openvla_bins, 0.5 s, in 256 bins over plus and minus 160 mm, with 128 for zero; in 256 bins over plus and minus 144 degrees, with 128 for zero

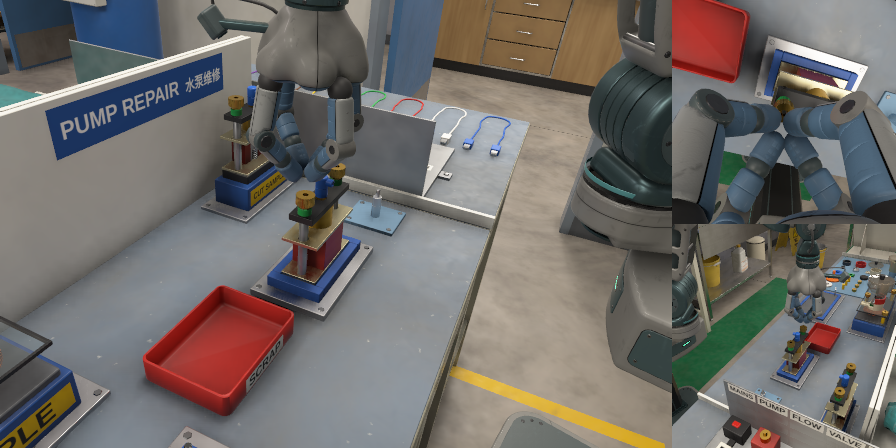R -31 -63 535, -8 84 54, 80 -27 54, 11, tips 0 -17 154, 13 0 153, 0 13 153, -13 0 153. Camera 408, 7 -84 -54

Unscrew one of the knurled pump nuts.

128 130 129 128 128 128 44 128 124 130 134 128 131 128 135 131 122 128 131
